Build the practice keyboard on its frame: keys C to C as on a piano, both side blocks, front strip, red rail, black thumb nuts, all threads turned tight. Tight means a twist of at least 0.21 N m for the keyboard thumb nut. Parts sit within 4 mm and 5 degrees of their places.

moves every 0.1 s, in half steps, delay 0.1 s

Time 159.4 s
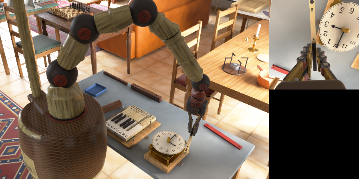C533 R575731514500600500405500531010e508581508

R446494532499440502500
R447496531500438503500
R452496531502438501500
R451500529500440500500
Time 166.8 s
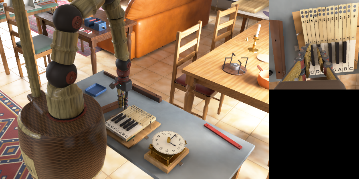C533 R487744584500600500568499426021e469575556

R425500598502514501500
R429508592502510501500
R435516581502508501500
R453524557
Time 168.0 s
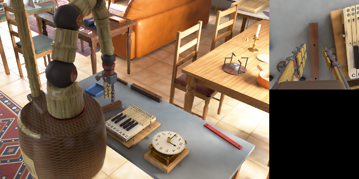C533 R466752611500600500560499420045e454584575

R501546498
R501538496
R499524494
R500510497
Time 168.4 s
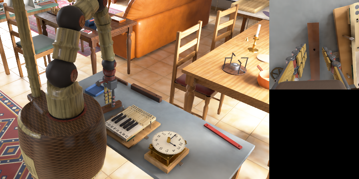C533 R467762611500600499560499420045e455592580

hold
hold
R500496497500500500460
R500496497500500500460
R500496497500500500460
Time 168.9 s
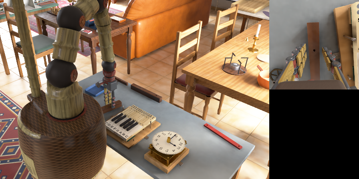C533 R467763610500600499560499420045e456593581

Re510502517
R500496497500500500460
hold
hold
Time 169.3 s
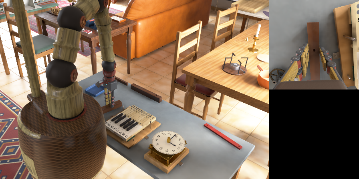C533 R467763610500600499560499420030e456593582

hold
hold
hold
hold
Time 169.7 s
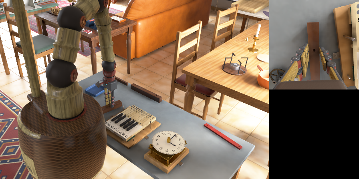C533 R467763610500600499560499420029e456593582

hold
R500474497
R501448498
R509418494
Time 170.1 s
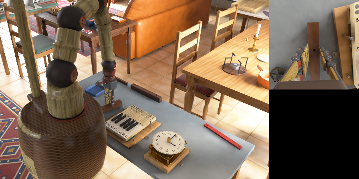C533 R467760610500600500560499420029e456592581

R519404484499498502500
R540408470499490502500
R562424456499480502500
R576458447499474502500
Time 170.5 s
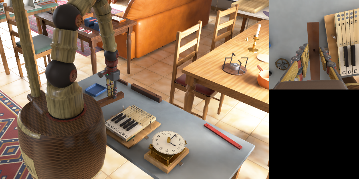C533 R472742607500600500564500424029e456577571

R578488448498476499500
R555516463498486499500
R530526480
R509520492
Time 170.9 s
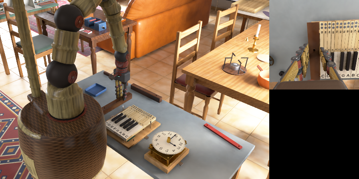C533 R486741598499600500574501433029e464574563

hold
R499496494
hold
hold
